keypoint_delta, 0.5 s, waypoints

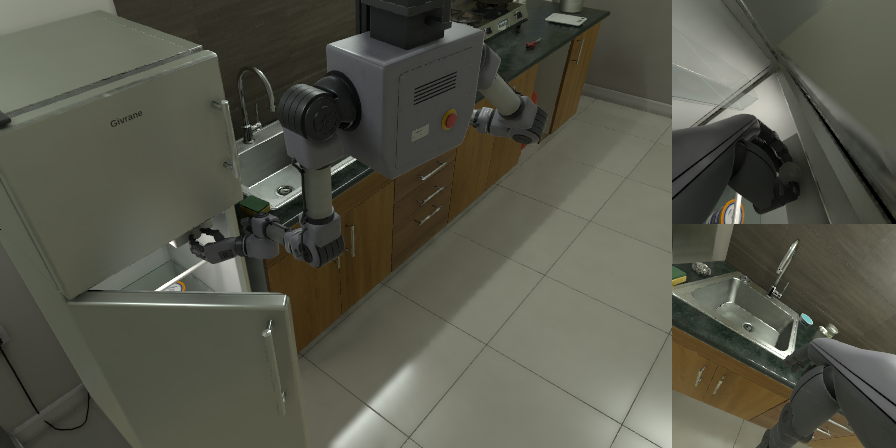R 199 893 1591, 0 100 0, -63 0 78, 96, tips 15 -12 123, 26 105 124, 5 106 125, -16 106 122, -40 102 103. L -458 982 1199, -73 0 68, 67 -15 73, 21, tips 16 -26 124, 22 -64 124, 5 -61 126, -12 -58 122, -31 -59 109. Base. Camera 1943, -2 62 78, 100 4 0

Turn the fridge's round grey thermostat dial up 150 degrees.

R500500500499500499499500499 L503501501486519487511481513t501473491i499512496m500511496r500502500l500502500 B500500500
